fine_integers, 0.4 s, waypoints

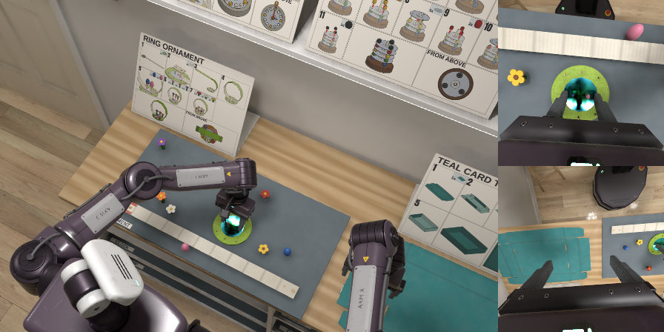R 427 -437 1124, 0 0 -100, 0 100 0, 110. L 515 -6 840, -26 0 -97, 1 100 0, 50. Base. Camera -43 -370 2398, 43 23 -87, 46 -89 -1
42659,-43740,112432,9,-31395,-32,11000,51500,-580,84046,-86,-28799,-18,5048,0,0,0

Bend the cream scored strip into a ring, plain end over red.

42646,-43728,112443,8,-31395,-14,11000,52263,1153,97581,-1697,-30891,1714,5048,0,2,-5
